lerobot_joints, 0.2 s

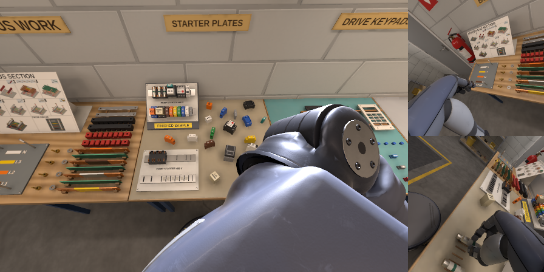R joints -59 10 43 117 81 -72 -93, 96 -380 57, 0 0 -100, 68 74 0, 0, tips 15 36 124, 16 59 125, 7 44 67, -10 40 60, -21 40 54. L joints 43 60 -10 118 62 -101 30, 494 358 431, 0 0 -100, -100 0 0, 96, tips 15 12 123, 21 -106 124, 4 -106 125, -13 -107 122, -28 -104 102. Torso joints 911. Base. Head -44 57. Camera 100 -49 728, 39 -37 -84, -69 -72 0
{"right_j1.pos": -59.4, "right_j2.pos": 9.5, "right_j3.pos": 43.3, "right_j4.pos": 116.7, "right_j5.pos": 81.5, "right_j6.pos": -71.5, "right_j7.pos": -93.1, "right_grip.pos": 0, "right_thumb_x.pos": 15.1, "right_thumb_y.pos": 36.1, "right_thumb_z.pos": 124.3, "right_index_x.pos": 16.3, "right_index_y.pos": 59.1, "right_index_z.pos": 125.2, "right_middle_x.pos": 6.5, "right_middle_y.pos": 43.7, "right_middle_z.pos": 67.3, "right_ring_x.pos": -9.7, "right_ring_y.pos": 39.8, "right_ring_z.pos": 59.6, "right_little_x.pos": -21.3, "right_little_y.pos": 39.9, "right_little_z.pos": 54.3, "left_j1.pos": 43.1, "left_j2.pos": 60.1, "left_j3.pos": -10.5, "left_j4.pos": 117.7, "left_j5.pos": 61.9, "left_j6.pos": -100.7, "left_j7.pos": 29.6, "left_grip.pos": 100, "left_thumb_x.pos": 15.0, "left_thumb_y.pos": 12.0, "left_thumb_z.pos": 123.1, "left_index_x.pos": 21.1, "left_index_y.pos": -105.6, "left_index_z.pos": 124.2, "left_middle_x.pos": 4.0, "left_middle_y.pos": -106.2, "left_middle_z.pos": 125.3, "left_ring_x.pos": -12.6, "left_ring_y.pos": -106.9, "left_ring_z.pos": 121.5, "left_little_x.pos": -28.1, "left_little_y.pos": -104.4, "left_little_z.pos": 102.2, "t1.pos": 910.7, "forward.pos": 0.0, "left.pos": 0.0, "turn_left.pos": 0.0, "pan.pos": -44.0, "tilt.pos": 57.5}

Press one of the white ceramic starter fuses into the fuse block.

{"right_j1.pos": -58.2, "right_j2.pos": 10.8, "right_j3.pos": 41.6, "right_j4.pos": 124.7, "right_j5.pos": 77.7, "right_j6.pos": -72.0, "right_j7.pos": -82.8, "right_grip.pos": 0, "right_thumb_x.pos": 17.0, "right_thumb_y.pos": 53.0, "right_thumb_z.pos": 118.6, "right_index_x.pos": 18.6, "right_index_y.pos": 43.2, "right_index_z.pos": 119.4, "right_middle_x.pos": 6.5, "right_middle_y.pos": 43.7, "right_middle_z.pos": 64.3, "right_ring_x.pos": -9.7, "right_ring_y.pos": 40.8, "right_ring_z.pos": 57.6, "right_little_x.pos": -21.3, "right_little_y.pos": 40.9, "right_little_z.pos": 52.3, "left_j1.pos": 43.3, "left_j2.pos": 59.9, "left_j3.pos": -10.7, "left_j4.pos": 117.6, "left_j5.pos": 61.8, "left_j6.pos": -100.8, "left_j7.pos": 29.6, "left_grip.pos": 100, "left_thumb_x.pos": 15.0, "left_thumb_y.pos": 12.0, "left_thumb_z.pos": 123.1, "left_index_x.pos": 21.1, "left_index_y.pos": -105.6, "left_index_z.pos": 124.2, "left_middle_x.pos": 4.0, "left_middle_y.pos": -106.2, "left_middle_z.pos": 125.3, "left_ring_x.pos": -12.6, "left_ring_y.pos": -106.9, "left_ring_z.pos": 121.5, "left_little_x.pos": -28.1, "left_little_y.pos": -104.4, "left_little_z.pos": 102.2, "t1.pos": 910.7, "forward.pos": 0.0, "left.pos": 0.0, "turn_left.pos": 0.0, "pan.pos": -44.0, "tilt.pos": 57.5}
